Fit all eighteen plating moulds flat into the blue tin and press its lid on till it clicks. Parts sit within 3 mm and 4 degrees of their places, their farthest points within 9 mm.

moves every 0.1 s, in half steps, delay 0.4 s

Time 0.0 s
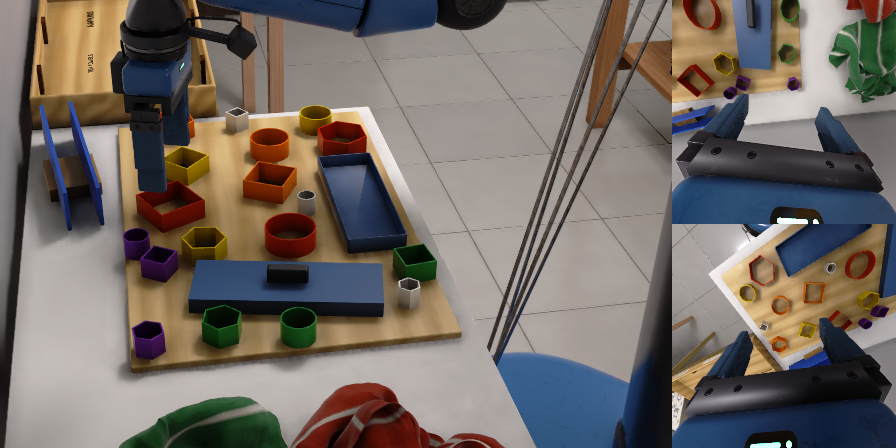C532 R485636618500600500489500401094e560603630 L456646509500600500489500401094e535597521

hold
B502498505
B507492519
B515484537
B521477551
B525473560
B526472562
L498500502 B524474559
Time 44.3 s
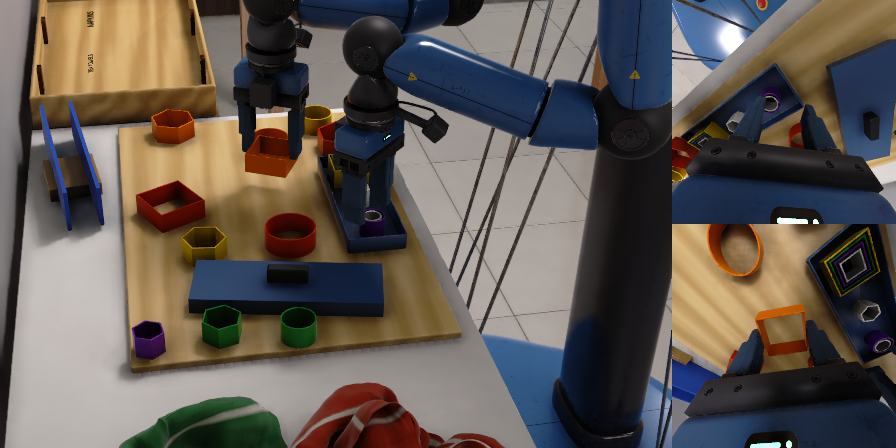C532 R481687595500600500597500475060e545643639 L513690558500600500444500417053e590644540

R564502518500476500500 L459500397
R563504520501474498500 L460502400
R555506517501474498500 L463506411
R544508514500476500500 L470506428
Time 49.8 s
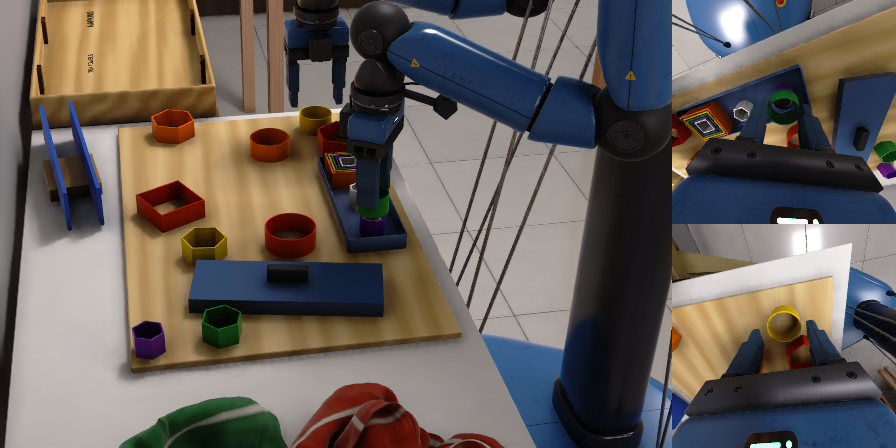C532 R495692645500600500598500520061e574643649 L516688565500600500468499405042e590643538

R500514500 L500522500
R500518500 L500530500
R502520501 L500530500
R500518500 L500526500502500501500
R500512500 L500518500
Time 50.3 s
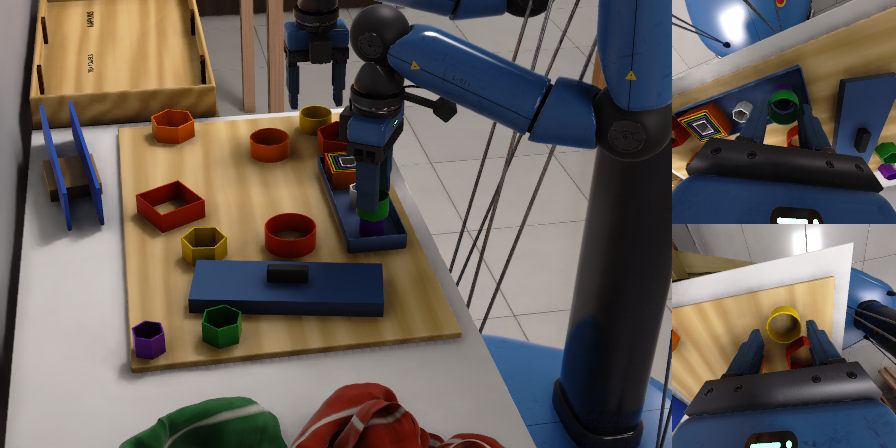C532 R495693645500600500598500520061e574643649 L516689565500600499468499405042e590643538

R500506500 L500510500
R500504500 L500506500
hold
hold
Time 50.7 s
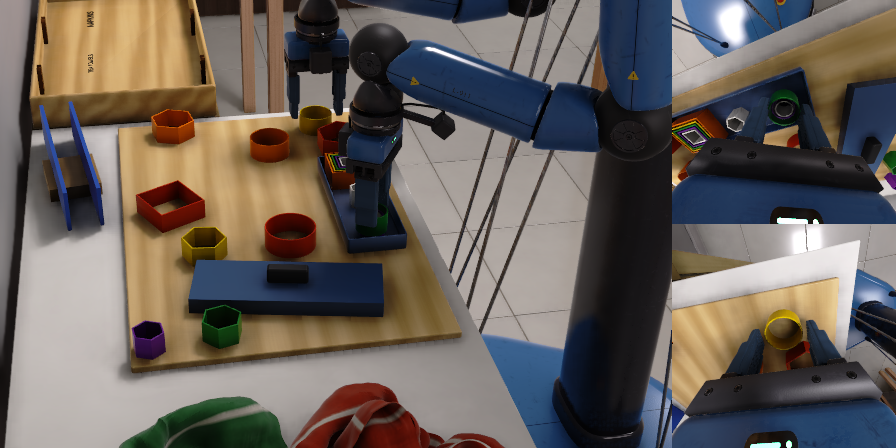C532 R495697645500600500598500520061e575643649 L516695565500600500468500405042e591643538

R500498500500500500487 L502500501500500500510
L502500501500500500508
hold
hold
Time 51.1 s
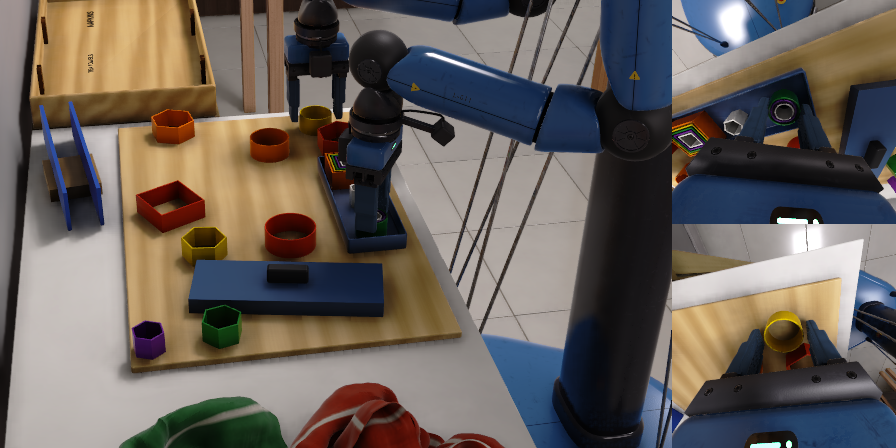C532 R495698645500600500598500520061e575643649 L516697566500600500468500405042e591643538

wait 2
R500498500 L500496500
R500484500500500500496 L500478500
R500466500 L497460497500500500493
R501454498 L487466488
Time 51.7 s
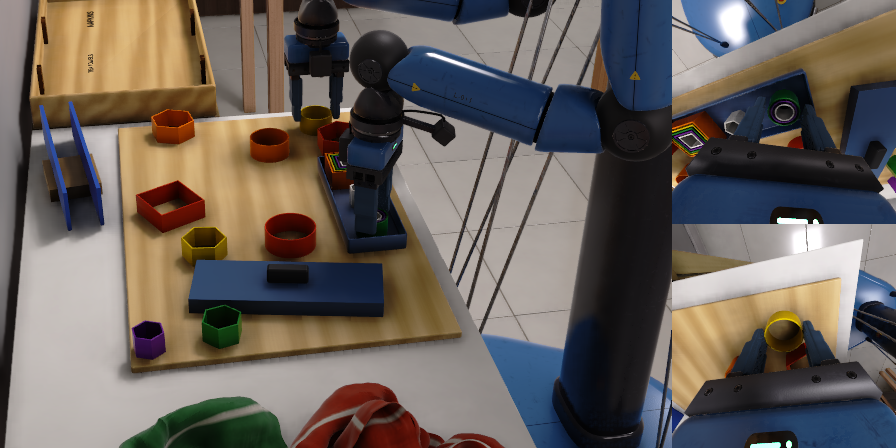C532 R495698645500600500598500520052e575643649 L516697566500600500468500405050e591643538

R502450492 L475482478500498500500
R503462482 L459492462500496500500
R507478471 L447498448498496499500
R514490448 L435498438498496499500
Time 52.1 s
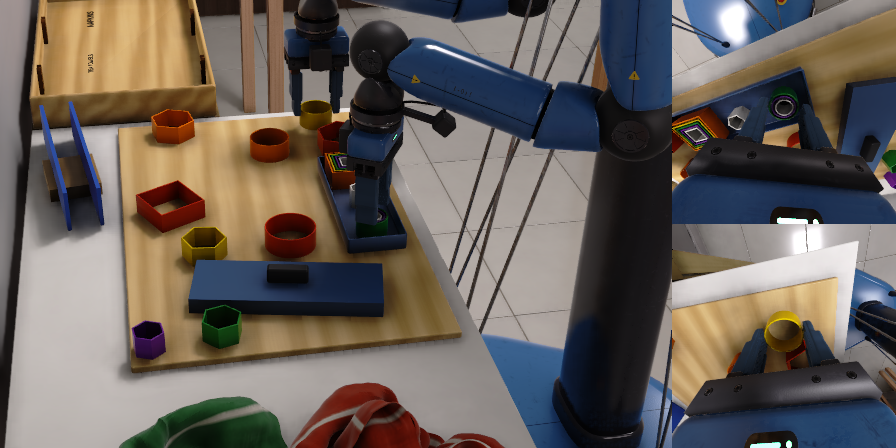C532 R495694645500600500598500520051e575643649 L516692565500600500468500405043e591643538

R521496427 L429498432500496500500
R523498411 L426500429500496500500
R524498401 L424500428
R526500397 L424498428497496501500
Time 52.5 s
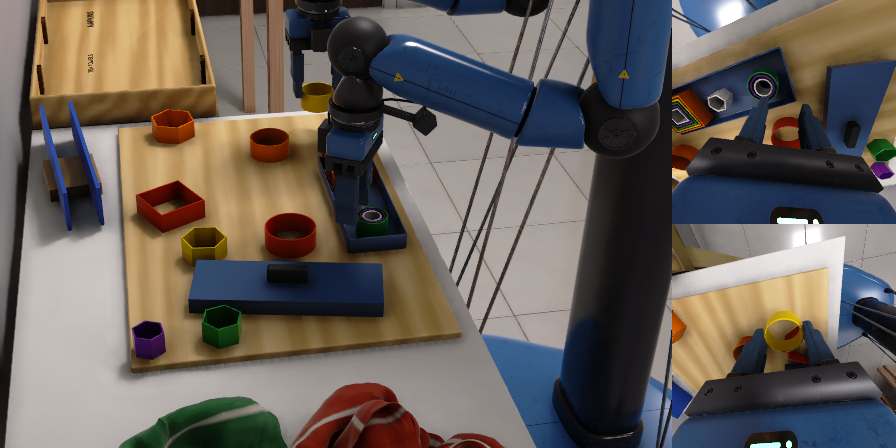C532 R496686642499600500598500520051e574643650 L509690559500600500469500405043e585644541

R526500397 L424498428
R526500397 L426500429500496500500
R528500398 L426500429500496500500
R528500396 L426500429499496502500
